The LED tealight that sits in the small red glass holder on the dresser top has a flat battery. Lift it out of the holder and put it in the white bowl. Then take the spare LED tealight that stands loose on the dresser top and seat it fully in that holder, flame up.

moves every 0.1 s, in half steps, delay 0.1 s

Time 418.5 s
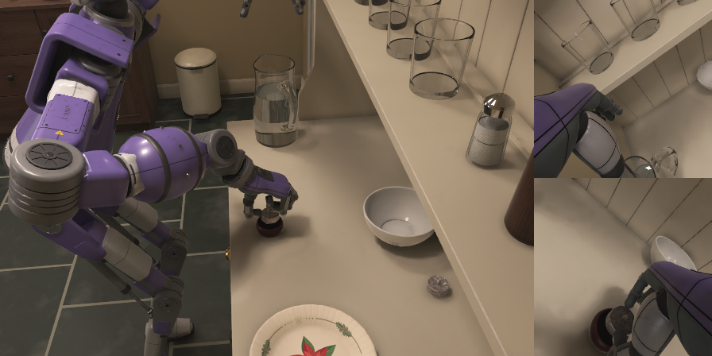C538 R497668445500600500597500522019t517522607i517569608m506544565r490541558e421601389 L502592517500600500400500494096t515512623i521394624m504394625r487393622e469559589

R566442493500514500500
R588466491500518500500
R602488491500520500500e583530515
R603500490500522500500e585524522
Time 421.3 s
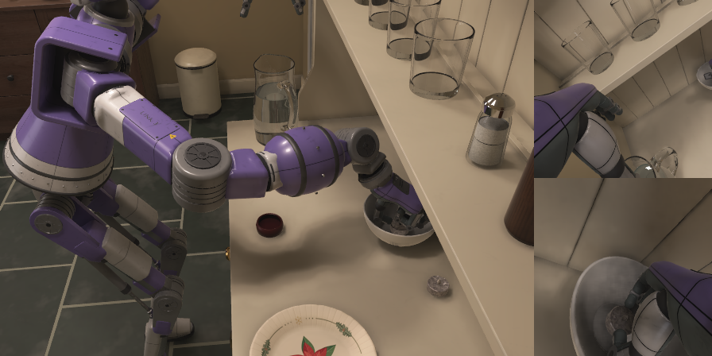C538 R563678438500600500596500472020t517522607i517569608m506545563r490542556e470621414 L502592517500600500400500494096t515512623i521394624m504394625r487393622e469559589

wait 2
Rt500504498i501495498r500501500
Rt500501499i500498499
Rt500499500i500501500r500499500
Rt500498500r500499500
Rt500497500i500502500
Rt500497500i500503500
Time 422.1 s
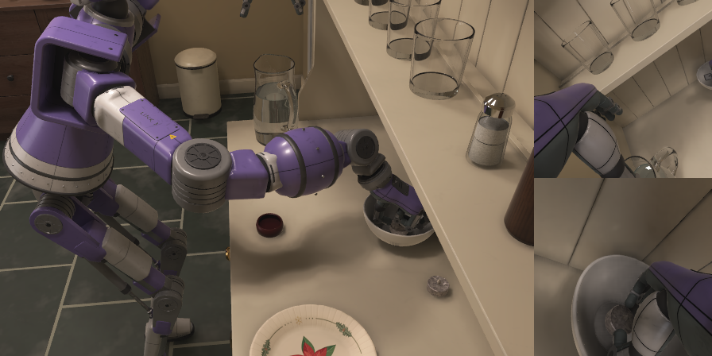C538 R563678438500600500596500472021t517521607i517570607m506545563r490542556e470621414 L502592517500600500400500494096t515512623i521394624m504394625r487393622e469559589

Ri499504500m500500501r500500501
Rm500499505r500499505
Rm500500506r500498507
Ri500501500m500500506r500498506
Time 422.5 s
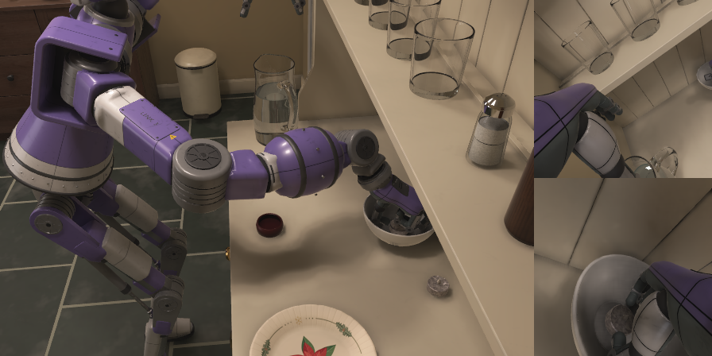C538 R563678438500600500596500472025t517519607i516574607m506544566r490541559e470621414 L502592517500600500400500494096t515512623i521394624m504394625r487393622e469559589

Rm500500506r500500505
Rm500499505r500500503
hold
R500498500r500500501
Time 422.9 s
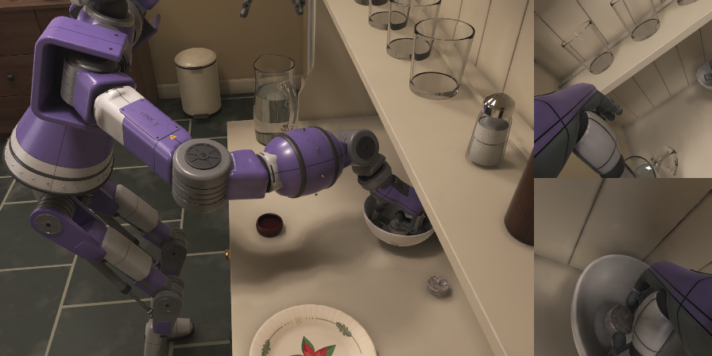C538 R563678438500600500596500472026t517519607i516575607m506544572r490540565e470621414 L502592517500600500400500494096t515512623i521394624m504394625r487393622e469559589

R500490500m500500501
R500480500
R500468500
R500460500500502500500
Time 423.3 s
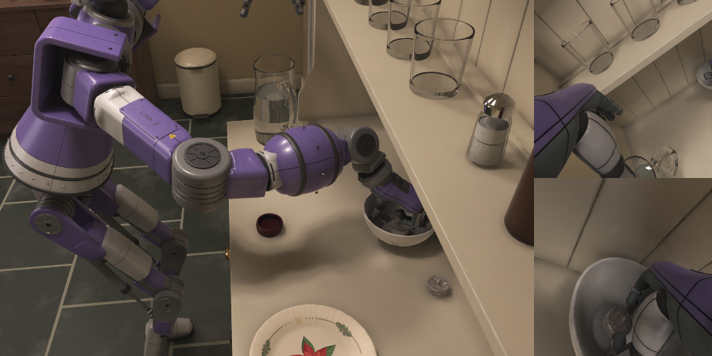C538 R563676438500600500596500472025t517519607i516575607m506544574r490540566e470620414 L502592517500600500400500494096t515512623i521394624m504394625r487393622e469559589

R501446499500508500500e506472497
R503436492500514500500
R507438473500522500500
R514452452499528501500
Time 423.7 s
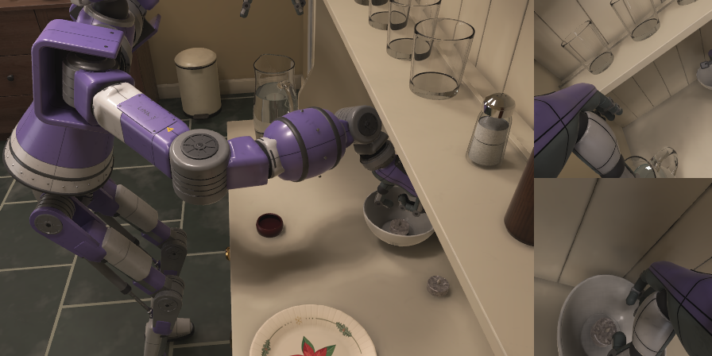C538 R563665437501600500594499466025t517519607i516575607m506544574r490540566e471615413 L502592517500600500400500494096t515512623i521394624m504394625r487393622e469559589

R518482436499532501500
R522504426500536500500
R521522425500538500500
R521530425500540500500
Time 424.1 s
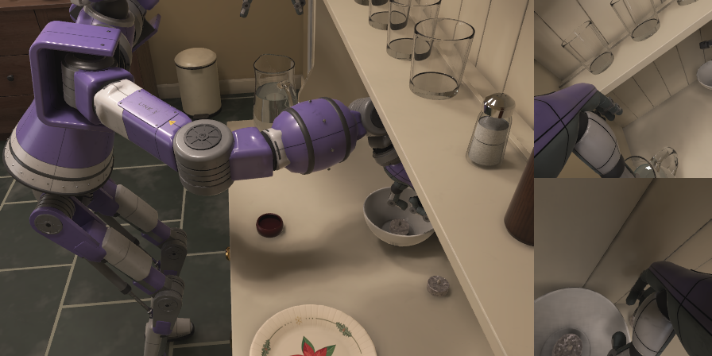C538 R566659424500600500584500445025t517519607i516575607m506544574r490540566e473613415 L502592517500600500400500494096t515512623i521394624m504394625r487393622e469559589

R520536429499536499500
R520538432499534499500
R518538442499530499500
R514536455499526499500
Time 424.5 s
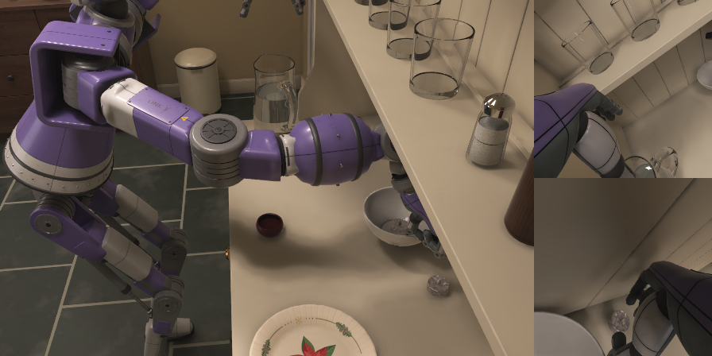C538 R571666409500600501565501424025t517519607i516575607m506544574r490540566e479614423 L502592517500600500400500494096t515512623i521394624m504394625r487393622e469559589

R508530472497516500500
R504524484
R501514493
R500506497500500500500
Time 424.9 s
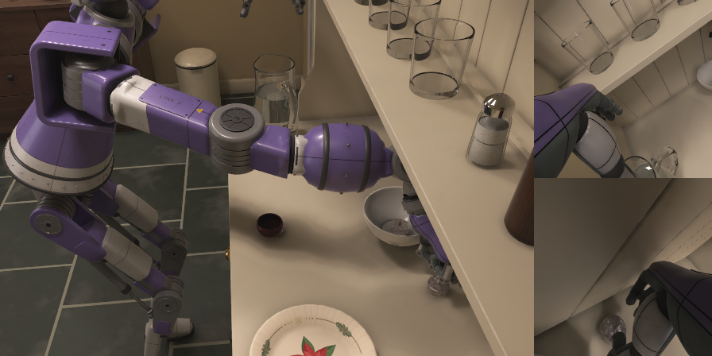C538 R573673402500600500555500417025t517519607i516575607m506544574r490540566e484616432 L502592517500600500400500494096t515512623i521394624m504394625r487393622e469559589

hold
hold
R499508501
R494518500
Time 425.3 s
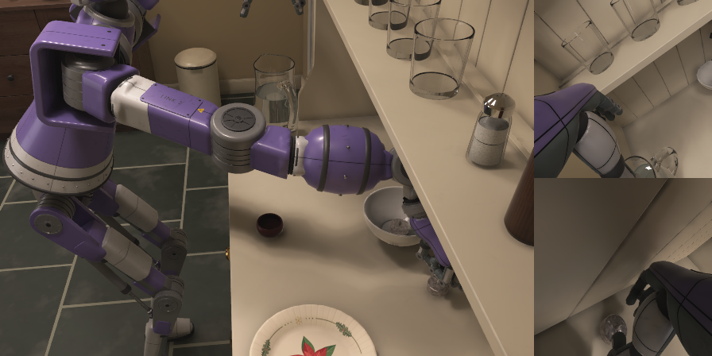C538 R573674401500600500555500417025t517519607i516575607m506544574r490540566e485616433 L502592517500600500400500494096t515512623i521394624m504394625r487393622e469559589

R494524500
R497524500
R499522501
R500516500
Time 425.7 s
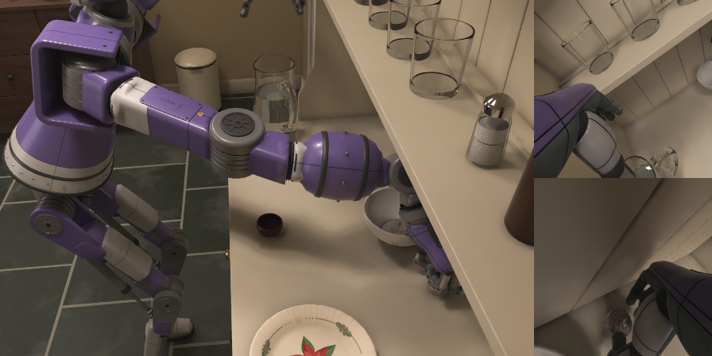C538 R572679401500600500555500417025t517519607i516575607m506544574r490540566e484619433 L502592517500600500400500494096t515512623i521394624m504394625r487393622e469559589

R500508500
hold
hold
R500500500
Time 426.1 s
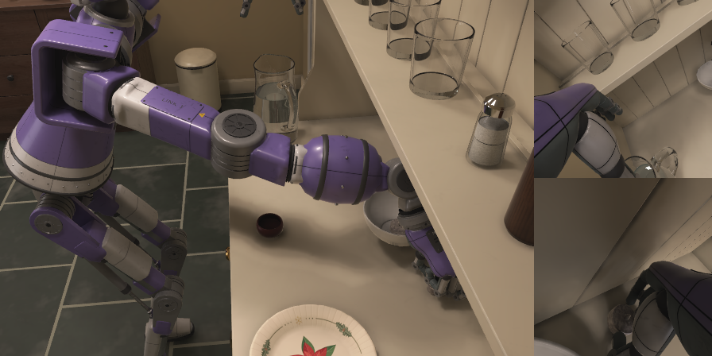C538 R572681401500600500555500417025t517519607i516575607m506544574r490540566e484619433 L502592517500600500400500494096t515512623i521394624m504394625r487393622e469559589

Rt500503500i500497500
Rt500505500i500495500
R500500500
Ri500495500
Rt499498499i500499499
Rt500501499i501497499m500500498r500500499
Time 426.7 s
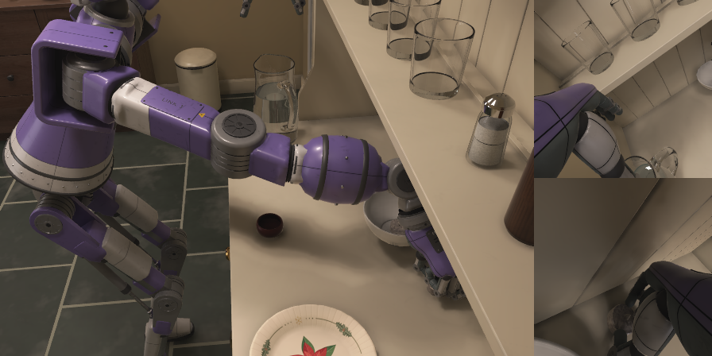C538 R572681401500600500555500417020t517522607i517570608m506544574r490540566e484619433 L502592517500600500400500494096t515512623i521394624m504394625r487393622e469559589

Rt501504498i501495498m500500497r500500497
Rt501505499m500500497
Rt501506498i501494498m500500497r500500497
Ri501493498m500500497r500500497
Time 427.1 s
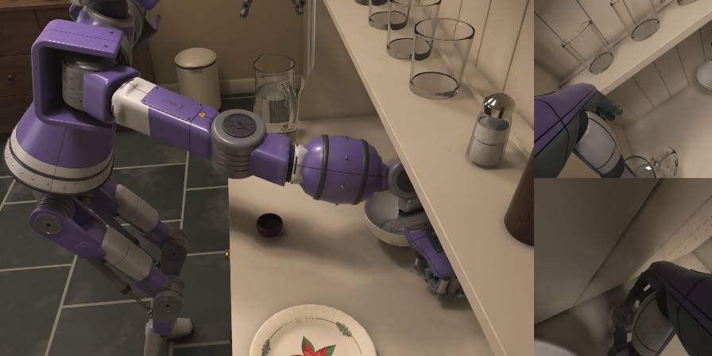C538 R572681401500600500555500417020t517522606i517570607m506544571r490540563e484619433 L502592517500600500400500494096t515512623i521394624m504394625r487393622e469559589

Rt500506498m500500497
Rm500500497r500501497
Rm500500497r500501497
R500498500
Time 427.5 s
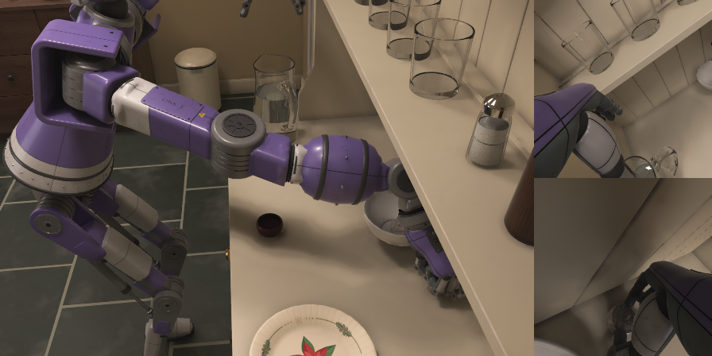C538 R572681401500600500555500417019t517522606i517570607m506544568r490541560e484619433 L502592517500600500400500494096t515512623i521394624m504394625r487393622e469559589

R500484500m500500497r500501498
R499466501
R484448507
R466438514500502500500m500501498r500501499
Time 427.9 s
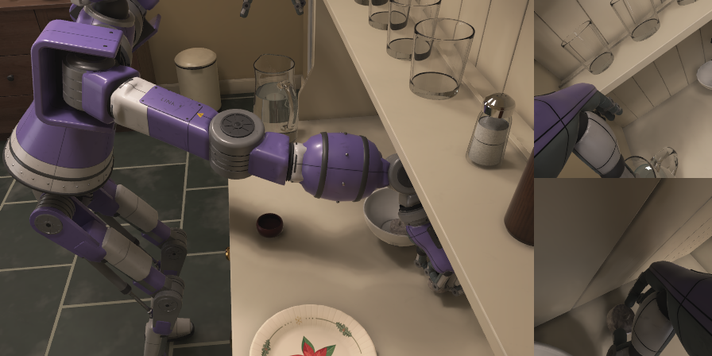C538 R571676402500600500555500417019t517523607i517570608m506544564r490542557e481617427 L502592517500600500400500494096t515512623i521394624m504394625r487393622e469559589

R441452523
R421476534
R408492544501502501500
R405500547501504501500
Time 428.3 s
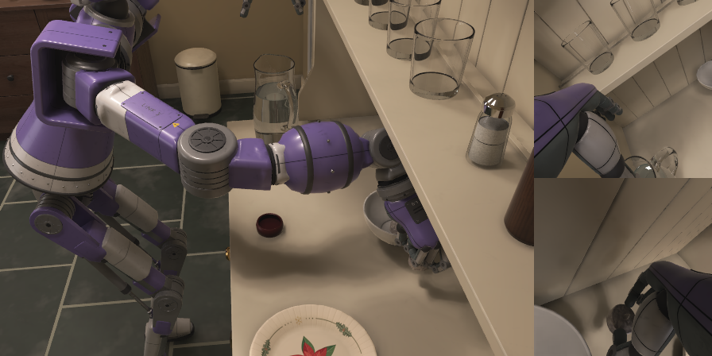C538 R560667407501600499555499416020t517523607i517570608m506545563r490543556e471615414 L502592517500600500400500494096t515512623i521394624m504394625r487393622e469559589

R405504550501504501500
R408506553
R408506555501504501500
R410506554
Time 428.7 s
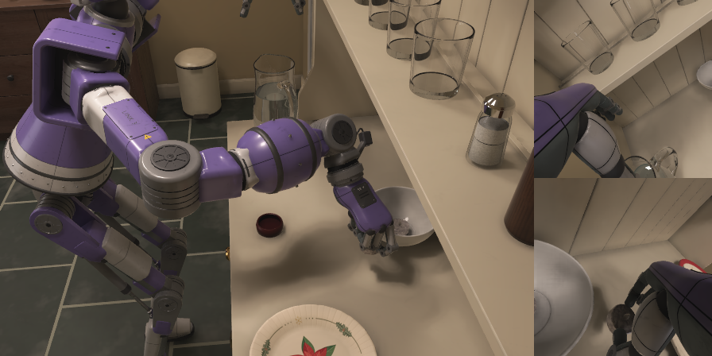C538 R537668419501600499552499415020t517523607i517570608m506545562r490543556e457615402 L502592517500600500400500494096t515512623i521394624m504394625r487393622e469559589

R411506555501504504500
R411508558
R411508558501504501500
R411508558
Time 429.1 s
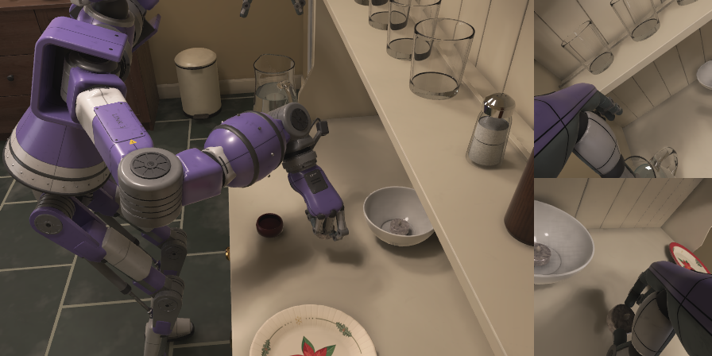C538 R518669431501600499550499414020t517523607i517570608m506545562r490543556e452615399 L502592517500600500400500494096t515512623i521394624m504394625r487393622e469559589

R415508557
R424508551500504503500
R439506541
R458504528
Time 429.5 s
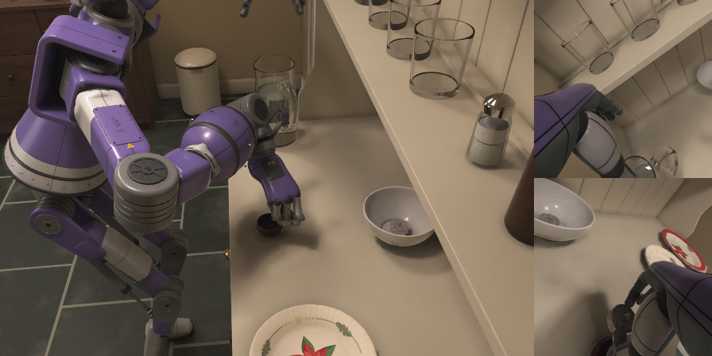C538 R500670442501600499548499412020t517523607i517570608m506545562r490543556e452617399 L502592517500600500400500494096t515512623i521394624m504394625r487393622e469559589

R476504516
hold
hold
hold
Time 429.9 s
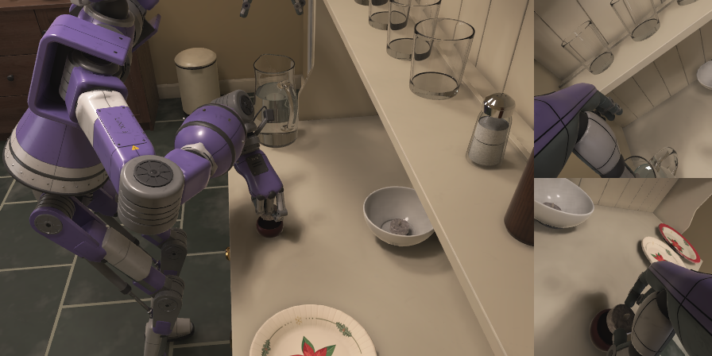C538 R496671445500600500548499412020t517523607i517570608m506545562r490543556e452618400 L502592517500600500400500494096t515512623i521394624m504394625r487393622e469559589

R499510499
R497520497
R497524497
R499524499
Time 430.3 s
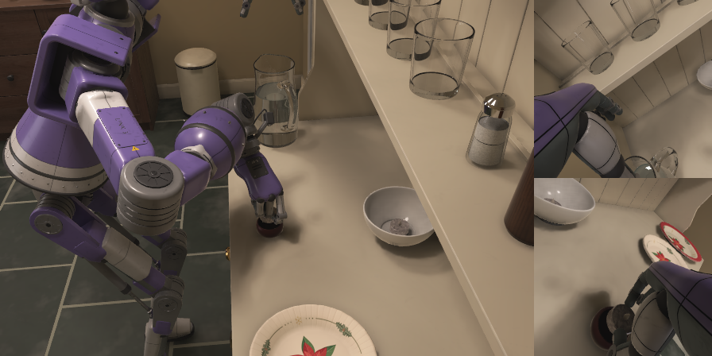C538 R496673445500600500548500412020t517523606i517570608m506545562r490543556e452619400 L502592517500600500400500494096t515512623i521394624m504394625r487393622e469559589

R499522501
R500516500
hold
hold
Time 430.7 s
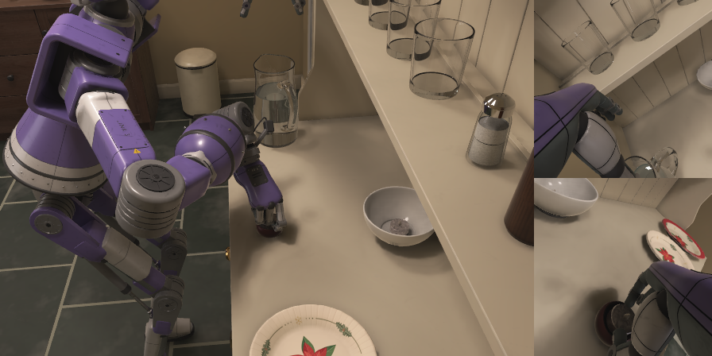C538 R496677445500600500548500412020t517523606i517570608m506545562r490543556e452620400 L502592517500600500400500494096t515512623i521394624m504394625r487393622e469559589

hold
R501500501t500503499i500496499
Rt500499500i500499500
R500500500i500501500
Rt500498500i500502500
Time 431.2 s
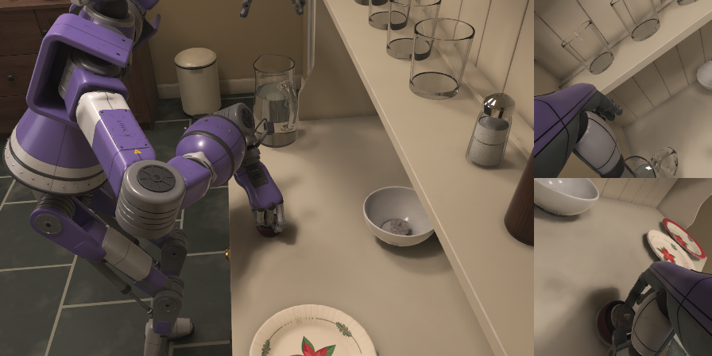C538 R496678445500600500548500412021t517521607i517571608m506545562r490543556e452621400 L502592517500600500400500494096t515512623i521394624m504394625r487393622e469559589

Rt500498500i500503500
Rt499497500i500503500
Rt499496500i499505500m500499504r500499504
Rm500499506r500498506
Rm500500506r500497507
